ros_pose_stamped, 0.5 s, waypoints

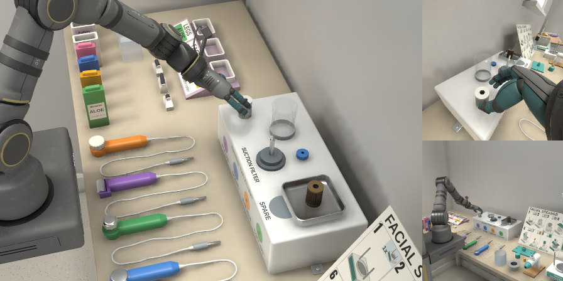R 562 153 54, 61 16 -78, 26 -97 0, 45, tips 13 11 105, 18 68 105, 3 69 105. Base. Camera 248 -866 960, 17 70 -70, 97 -25 -1
pose: {position: {x: 0.5621, y: 0.1532, z: 0.0543}, orientation: {x: -0.935, y: -0.122, z: -0.329, w: 0.043}}
gripper: {position: 0.0449}
thumb: {thumb_x: 0.0127, thumb_y: 0.0113, thumb_z: 0.1045}
index: {index_x: 0.0179, index_y: 0.0685, index_z: 0.1055}
middle: {middle_x: 0.0032, middle_y: 0.0692, middle_z: 0.1053}
base: {forward: 0.0000, left: 0.0000, turn_left: 0.000}

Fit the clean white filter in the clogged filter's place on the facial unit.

pose: {position: {x: 0.5756, y: 0.1571, z: 0.0368}, orientation: {x: -0.935, y: -0.122, z: -0.330, w: 0.043}}
gripper: {position: 0.0472}
thumb: {thumb_x: 0.0126, thumb_y: 0.0092, thumb_z: 0.1045}
index: {index_x: 0.0185, index_y: 0.0692, index_z: 0.1055}
middle: {middle_x: 0.0032, middle_y: 0.0686, middle_z: 0.1053}
base: {forward: -0.0001, left: 0.0000, turn_left: 0.000}
